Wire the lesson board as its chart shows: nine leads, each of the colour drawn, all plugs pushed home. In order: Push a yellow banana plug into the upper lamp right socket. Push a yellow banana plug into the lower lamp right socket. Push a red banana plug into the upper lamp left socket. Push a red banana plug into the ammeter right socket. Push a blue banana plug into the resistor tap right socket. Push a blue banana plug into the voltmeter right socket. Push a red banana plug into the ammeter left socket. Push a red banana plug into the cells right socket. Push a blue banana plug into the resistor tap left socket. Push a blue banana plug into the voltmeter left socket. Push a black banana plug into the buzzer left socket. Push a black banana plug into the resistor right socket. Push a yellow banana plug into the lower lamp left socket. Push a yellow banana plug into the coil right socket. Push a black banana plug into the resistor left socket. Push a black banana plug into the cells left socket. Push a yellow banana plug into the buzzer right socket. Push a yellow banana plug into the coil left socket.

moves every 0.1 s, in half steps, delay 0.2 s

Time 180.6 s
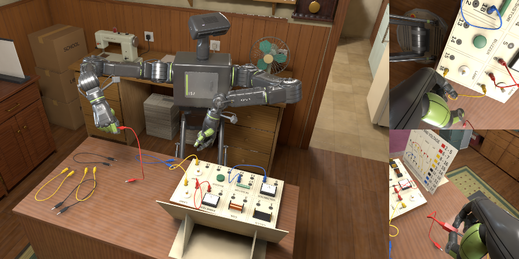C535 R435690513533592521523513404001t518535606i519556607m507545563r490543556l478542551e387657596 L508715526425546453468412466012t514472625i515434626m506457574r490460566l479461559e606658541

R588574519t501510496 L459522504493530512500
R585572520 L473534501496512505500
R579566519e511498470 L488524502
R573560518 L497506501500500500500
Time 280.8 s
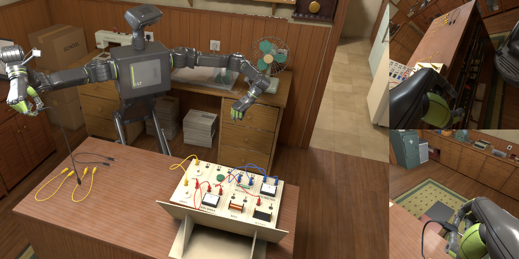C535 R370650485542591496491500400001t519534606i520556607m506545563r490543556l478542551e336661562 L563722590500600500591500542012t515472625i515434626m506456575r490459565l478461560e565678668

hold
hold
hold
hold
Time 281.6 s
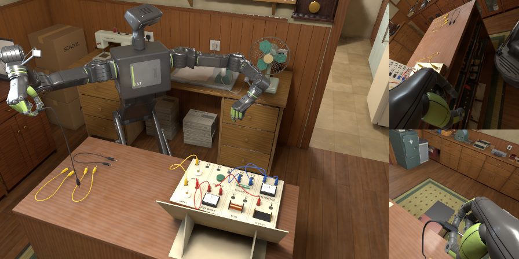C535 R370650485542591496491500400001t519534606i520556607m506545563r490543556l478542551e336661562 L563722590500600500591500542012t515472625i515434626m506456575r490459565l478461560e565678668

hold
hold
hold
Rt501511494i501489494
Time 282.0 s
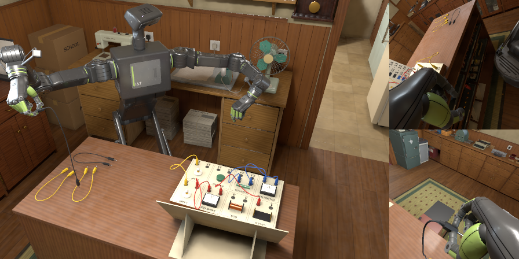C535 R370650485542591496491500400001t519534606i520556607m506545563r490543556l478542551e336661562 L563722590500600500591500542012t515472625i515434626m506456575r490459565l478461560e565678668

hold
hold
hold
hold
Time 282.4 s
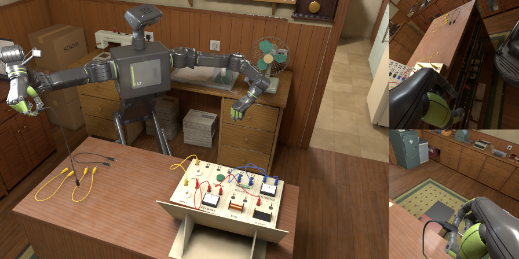C535 R370650485542591496491500400001t519534606i520556607m506545563r490543556l478542551e336661562 L563722590500600500591500542012t515472625i515434626m506456575r490459565l478461560e565678668

hold
hold
hold
R501498503 L497498501500498500500
R507498503501496498500 L483496488503486497500
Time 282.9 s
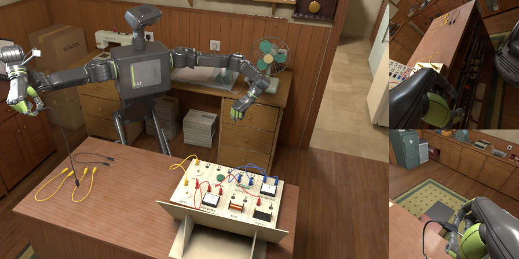C535 R370650485542591496491500400001t519534606i520556607m506545563r490543556l478542551e336661562 L563722590500600500591500542012t515472625i515434626m506456575r490459565l478461560e565678668

R514500502502492496500 L467494475509472493500
R523506503505490493500 L452490464513458490500
R530510502506486492500 L441490455516446487500
R533516504506484492500 L435490448518440488500
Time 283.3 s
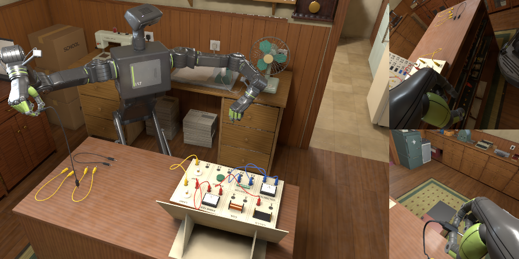C535 R373650485544590499495501400001t519534606i520556607m506545563r490543556l478542551e337662561 L558721586503600505583495555012t515472625i515434626m506456575r490459565l478461560e565678667

R535522504506484492500 L433488445518438488500
R535528504506484492500 L431488444519436491500e492478433
R537534505506484492500 L430488446520436494500
R542542509506486492500 L434488445521436496500
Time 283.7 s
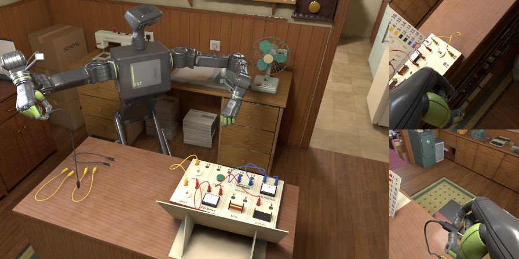C535 R380655486549587509508506400001t519534606i520556607m506545563r490543556l478542551e339664560 L544719575506598521550479584012t515472625i515434626m506456575r490459565l478461560e564674655

R549548513505486493500 L434490445522436499500
R556552518505486493500 L436490446523436501500
R563556521505488493500 L438488447522436505500
R563560525502492494500 L437490449521436507500e454482419
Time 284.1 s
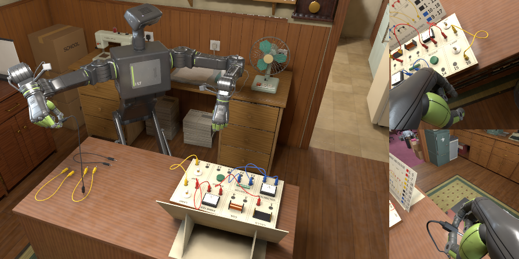C535 R391665488552583518519510402001t519534606i520556607m506545563r490543556l478542551e338670560 L529717563493592538505463593012t515472625i515434626m506456575r490459565l478461560e558670636

R565564531502494496500 L437490449520434509500e450482424
R566566533 L438490451519434512500e450490430
R570568535 L438490451517436516500
R577570538 L438490451514436517500
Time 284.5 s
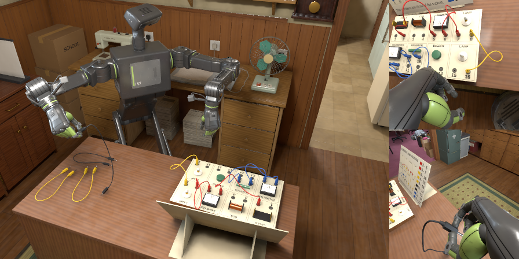C535 R405680493553581523525511404001t519534606i520556607m506545563r490543556l478542551e335676562 L514715551467584543465447577012t515472625i515434626m506456575r490459565l478461560e548667619

R584572539 L439492454514436519500
R589572541 L439490454511436520500
R590572544e522522485 L439490454506436520500
R592572544 L437490455506436522500
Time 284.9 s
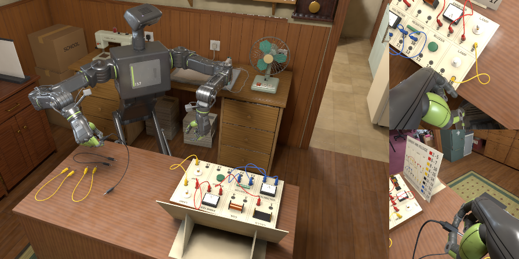C535 R422696501553581524525511404001t519534606i520556607m506545563r490543556l478542551e336681562 L499713539438573529443433547012t515472625i515434626m506456575r490459565l478461560e539668609

R589570541 L438492458504438521500e474506480
R582566538 L441498461502442520500e478506482
R573558534 L449506467501452518500
R565552531 L466522479502470512500
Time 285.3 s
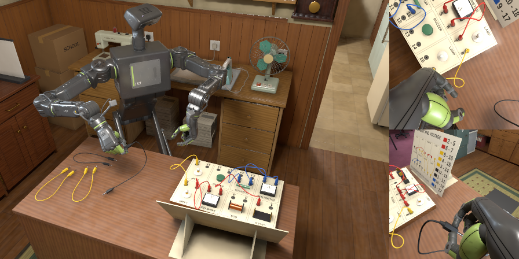C535 R442712510554581524525512404001t519534606i520556607m506545563r490543556l478542551e344688557 L484711527421561497440422516012t515472625i515434626m506456575r490459565l478461560e533670605

R558550527 L482536490500488504500
R548538521 L494526498
R540532518
R530524515 L501498503
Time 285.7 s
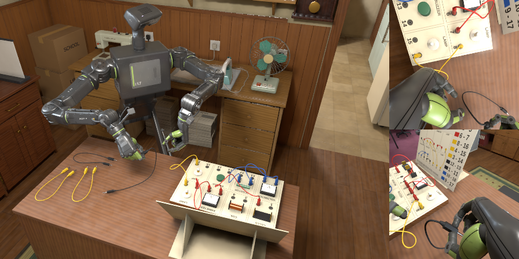C535 R455724516554581524525512404001t519534606i520556607m506545563r490543556l478542551e352694554 L477716522418555483444418504012t515472625i515434626m506456575r490459565l478461560e531674603

R523518512
R516512509
R510508507
R505502504
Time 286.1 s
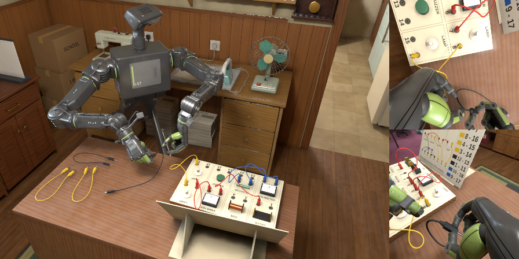C535 R462730518554581524525511404001t519534606i520556607m506545563r490543556l478542551e356698553 L477717522418555483444418504012t515472625i515434626m506456575r490459565l478461560e531674603

hold
hold
hold
hold
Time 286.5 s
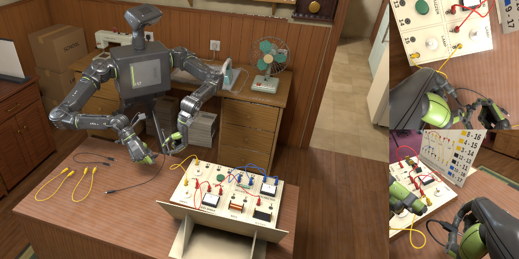C535 R462731519554581524525511404001t519534606i520556607m506545563r490543556l478542551e356698553 L477717522418555483443418504012t515472625i515434626m506456575r490459565l478461560e531674603

hold
L503498503
hold
hold
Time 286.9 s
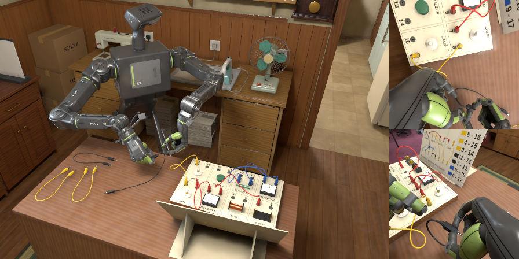C535 R462731519554581524525511404001t519534606i520556607m506545563r490543556l478542551e356698553 L477717522418555483443418504012t515472625i515434626m506456575r490459565l478461560e531674603

hold
L489502521
L477510533499502497500
L464520522
L458526501
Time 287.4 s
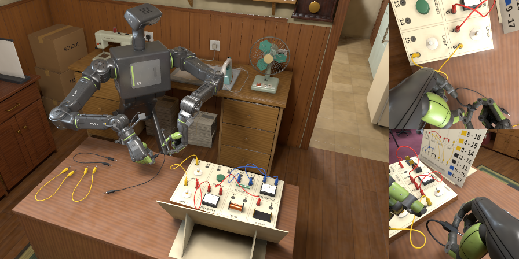C535 R462731519554581524525511404001t519534606i520556607m506545563r490543556l478542551e356698553 L475717524419555483443418504012t515472625i515434626m506456575r490459565l478461560e532674604

L463522484
L474514474
L483510475
L487506484
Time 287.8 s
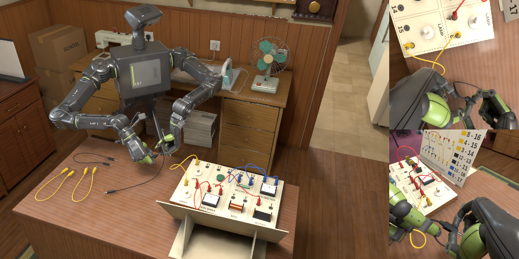C535 R462731519554581524525511404001t519534606i520556607m506545563r490543556l478542551e356698553 L468723523419556483443418505012t515472625i515434626m506456575r490459565l478461560e526677600

L494502493
L498498499
hold
Lt500494500i500505500
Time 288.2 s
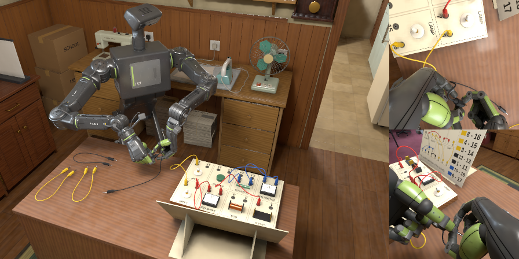C535 R462730519554581524525511404001t519534606i520556607m506545563r490543556l478542551e357698553 L465724519419556483443418505012t515472625i515434626m506456575r490459565l478461560e523678599

hold
Lt500494500i501506500
Lt500495500i501506500
Lt500495500i501506500
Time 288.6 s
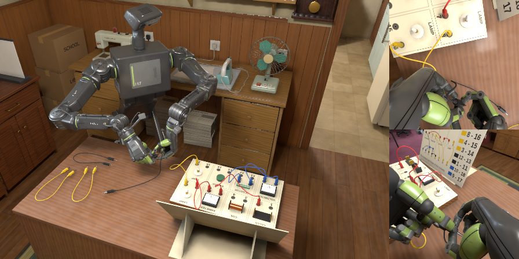C535 R462730519554581524525511404001t519534606i520556607m506545563r490543556l478542551e357698553 L465724519419556483443418505005t515467625i515438626m506456575r490459565l478461560e523678598

Lt500498499i500502499
Lt501488496i502512496m500500498r500500499l501500499
Lt501479492i503520492m500500497r500500497l501500497
Lt502474490i504525489m500500497
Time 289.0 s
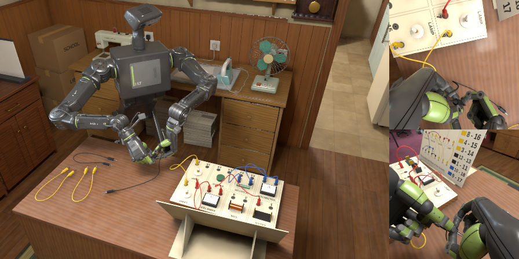C535 R462730519554581524525511404001t519534606i520556607m506545563r490543556l478542551e356698553 L465724519419556483443418505002t515465625i516441626m506456575r490459565l478461560e523678598

Lm500500497r500500497l501500497
Lm500500497r500500497l501499497
Lm500500497
Lm500500497r500499497l500500498
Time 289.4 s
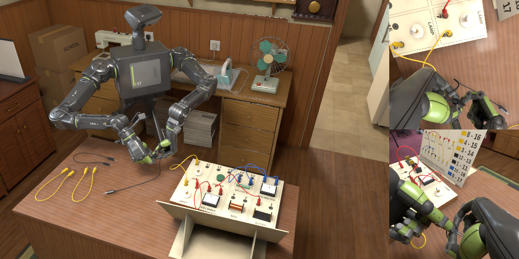C535 R462730519554581524525511404001t519534606i520556607m506545563r490543556l478542551e356698553 L465724519419556483443418505000t515463625i517442626m506456571r490459562l479461556e523678598

Lm500500497l500500498
hold
Lm500500497r500499498l500499498
hold
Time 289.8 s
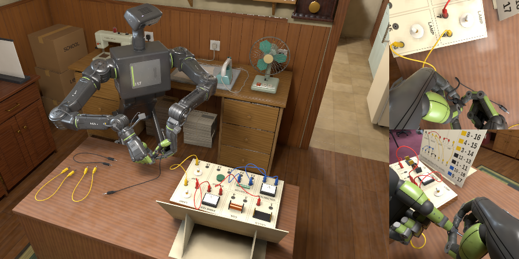C535 R462730519554581524525511404001t519534606i520556607m506545563r490543556l478542551e357698553 L465724519419556483443418505000t515463625i518442626m506456567r490459559l479460553e523678598

Rt500509496i500492496
Rt500503499i500497499 Lm500499498r499499499l500499499
Rt500499500i500501500
Rt500497500i501503500
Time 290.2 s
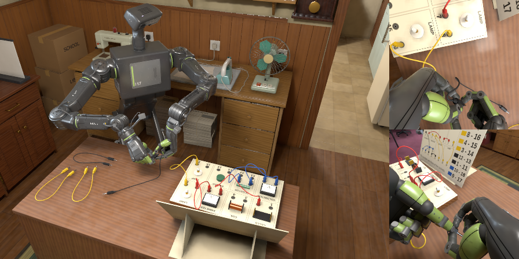C535 R462730519554581524525511404002t519534607i519556607m506545563r490543556l478542551e357698553 L465724519419556483443418505000t515463625i518442626m506456564r490458557l479459552e523678598

Rt500495500i500505500
Rt499492500i499510500m500499505r500498503l501498504
Rt499497499i498507500m500498507r500499503l500499503
Rt499500499m500498508r500498506l501498505
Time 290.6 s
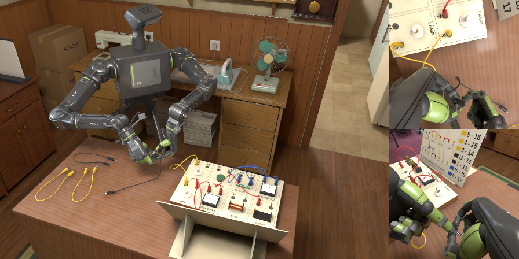C535 R462730519554581524525511404009t519529607i520560607m506545563r490543556l478542551e357698553 L465724519419556483443418505000t513462624i518442626m506455563r489457556l478459551e523678598

Rm500500506r500499504l500500503
Rl500500503
R497498501m500500502r500500502l500500502
R477500497r500500502
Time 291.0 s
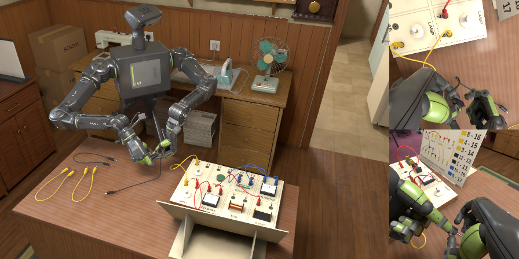C535 R462731519554581524525511404012t518527606i518566607m506543572r490541562l478540556e357698553 L465724519419556483443418505000t512462624i518442626m506455563r489457556l478459551e523678598

R454504491499500502500m500500501r500500502l501500502e465484511 L503496503
R434506480496498509500r500500502 L515486506499504497500e504486500
R422504468490496518500 L525476507499512493500
R415500461486496527500l500499501 L517480505499528487500
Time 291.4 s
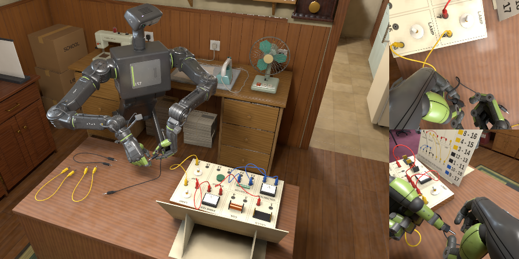C535 R455732517552582523525511404012t518528606i518566607m506543574r490541565l479540559e350695556 L466724520419556483442418505000t512462624i518442626m506455563r489457556l478459551e524676599

R410498456486494533500 L499490502499544478500
R407496453484494537500 L487494499497554472500
R407500453481494538500 L485494500496558470500
R413518455482494536500 L486494503493560471500
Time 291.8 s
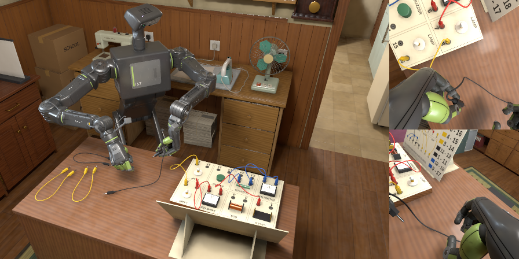C535 R435733507533593516527507404012t518528606i518566607m506543574r490541566l478539560e343689558 L468721521425566503436427522000t512462624i518442626m506455563r489457556l478459551e516672595

R420540459484496532500 L486496503489562471500
R434558467486496527500e491502507 L485494504483562473500e474480491
R448566475489496521500 L484494506483560475500e486482498
R471558487493498512500 L486494507480560476500e497486501
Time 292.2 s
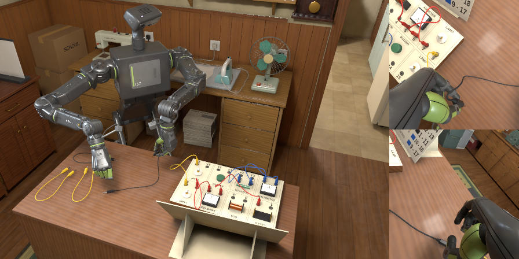C535 R415740496508600504530502405012t518528606i518566607m506543574r490541566l478539560e339688560 L465721521450582528439444556000t512462624i518442626m506455563r489457556l478459551e507668592

R492544499496500505500 L484496506476562479500e507486503
R501524503 L486498507474560484500e523496508
R501504503 L487496510472560488500e530512506
L486496511472560490500e538520512
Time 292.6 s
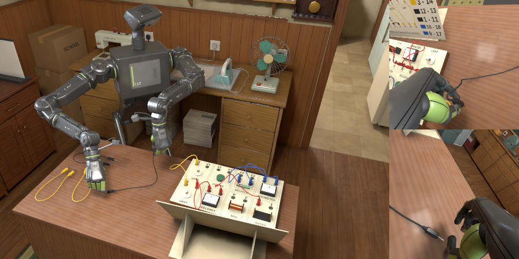C535 R410752493500600500531500405012t518528606i518566607m506543574r490541566l478539560e340691561 L463721522479593530465464587000t512462624i518442626m506455563r489457556l478459551e510665593

L486496511471560492500e541516516
L489496510471556496500e539510515
L492500509475550498500
L492498508478540499500
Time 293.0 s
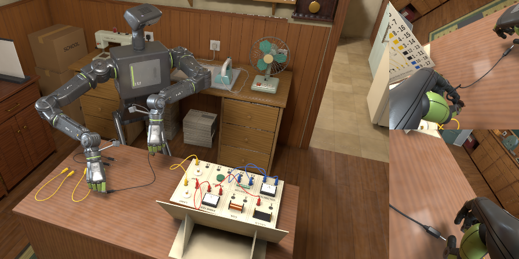C535 R410752493500600500531500405012t518528606i518566607m506543574r490541566l478539560e340691561 L461721523497599514507486599000t512462624i518442626m506455563r489457556l478459551e519668596

L495498507485530500500
L499498506493516501500
hold
hold
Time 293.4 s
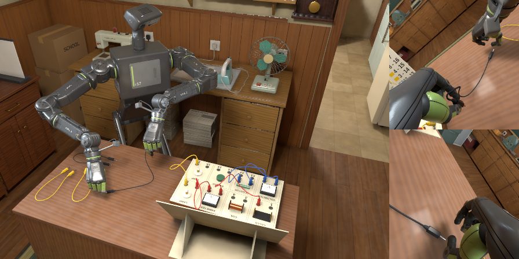C535 R410752493500600500531500405012t518528606i518566607m506543574r490541566l478539560e340691561 L459721524501600500534500594000t512462624i518442626m506455563r489457556l478459551e524671599

hold
R512516512500502500500
R523536523500504500500
R520542520
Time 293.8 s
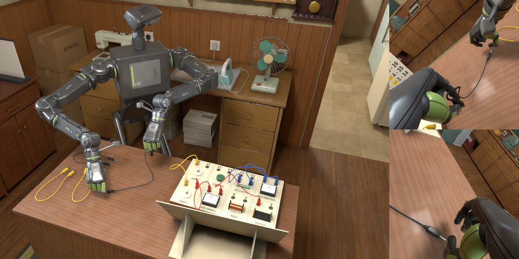C535 R410753494500600500530500405012t518528606i518566607m506543574r490541566l478539560e340691561 L459721524500600500534500594000t512462624i518442626m506455563r489457556l478459551e524671599

R509536510t500505500i500496500
R502524505
R501512503i500496500
Ri501496500
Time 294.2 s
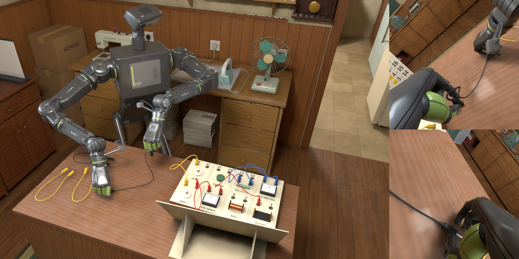C535 R413762496500600500529500404007t518531606i518563607m506543574r490541566l478539560e342695561 L459721524500600500534500594000t512462624i518442626m506455563r489457556l478459551e524671599

R501500503499500502500t500501500i501496501
Rt499502500i500496501
Rt500503500i500496500
Rt500503498i500497498m500500499l501500499
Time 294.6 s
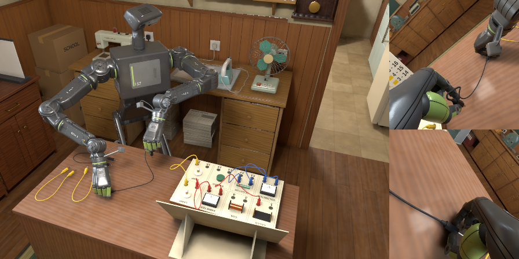C535 R413762496500600499529499404004t518533606i519559608m506543574r490541566l478539560e342696560 L459721524500600500534500594000t512462624i518442626m506455563r489457556l478459551e524671599

Rt501507496i501493496m500500497r500500497l501500497
Rt501511494i502490494
R500496504m500500497r500500497l501500497
R500478504t501511495i502489495m500500497r500500497l501501497
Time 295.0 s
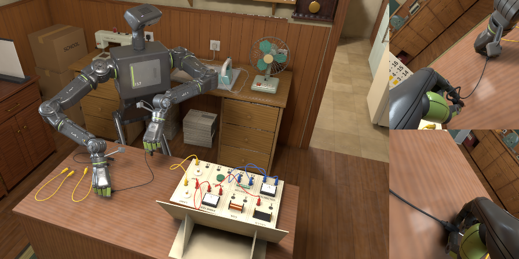C535 R413762496500600499529500404001t518535605i519558606m506544572r490541563l479539558e342696560 L459721524500600500534500594000t512462624i518442626m506455563r489457556l478459551e524671599

R501454503m500500497
R502438501m500500497r500500497l500500498 L501496503
R501436503t502512494m500500497l500500498
R499460502m500500497r500501497l500500498
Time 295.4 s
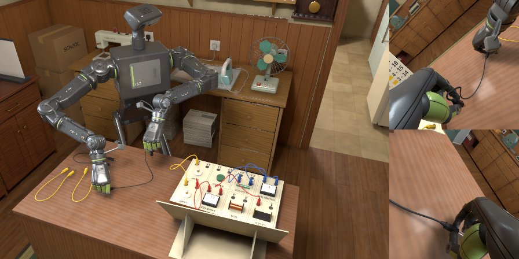C535 R413754496500600499529500404001t517535606i518557607m506544568r490541560l479539555e341693560 L459721524500600500534500594000t512462624i518442626m506455563r489457556l478459551e524671599

R501484503
Ri502489494m500501497r500501498l500501498
hold
hold
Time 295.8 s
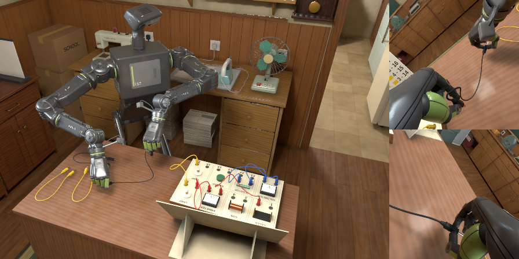C535 R413749496500600500529500404001t518535606i518557607m507544564r490541557l479540552e340691560 L459721524500600500534500594000t512462624i518442626m506455563r489457556l478459551e524671599

R522488518504494495500r499501499l500501499 L522496525500510500500
R547478538509488493500 L545492548500520500500
R567470555513482490500 L565488567499528502500
R581464566516478489500e521492483 L575486578499534502500e583500565
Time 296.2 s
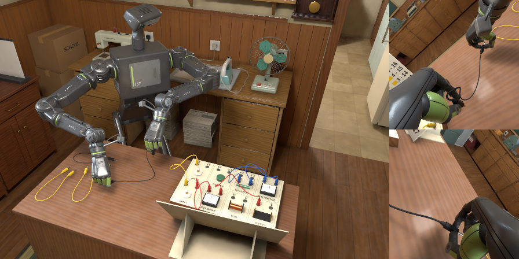C535 R417747500502600503533502406001t518535606i518557607m507545563r490542556l478541551e341691560 L464720528500600500541500591000t512462624i518442626m506455563r489457556l478459551e530671603

R586462568518478488500 L581488585500538500500e583502575
R587462571518478488500 L580488587502540501500e576508581
R585462570517476490500 L581488585502540501500e566510583
R585464570519476491500 L581486585502538501500
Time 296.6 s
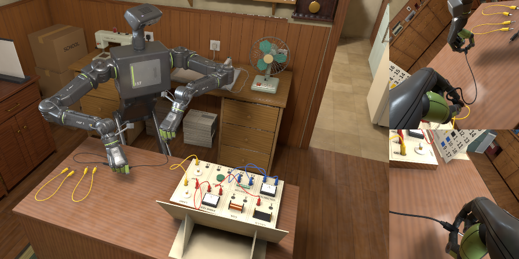C535 R436740515509598517549510413001t518535606i518557607m507545563r490542556l478541551e347690556 L481718546500600499564501577000t512462624i518442626m506455563r489457556l478459551e549672620

R586462568521478492500 L582484588502538501500
R588462569521478492500 L582486588502540501500
R590462570521476492500 L582488588502540501500
R587464571520476494500 L583486586502540501500e528500582
